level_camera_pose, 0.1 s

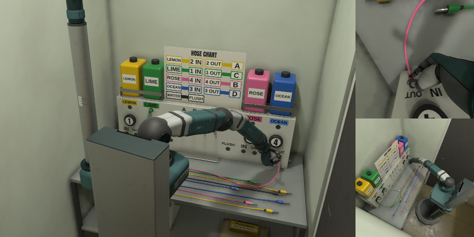R 539 999 1515, 85 29 44, -36 93 8, 1, tips 16 36 124, 16 59 126, 6 45 62. Base. Camera 1072, 0 45 89, 100 -1 0
R635750629585529544464593508001t500500500i500500500m500500500 B500500500

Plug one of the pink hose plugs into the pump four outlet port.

R636749631585528545464593508000t505539478i509460475
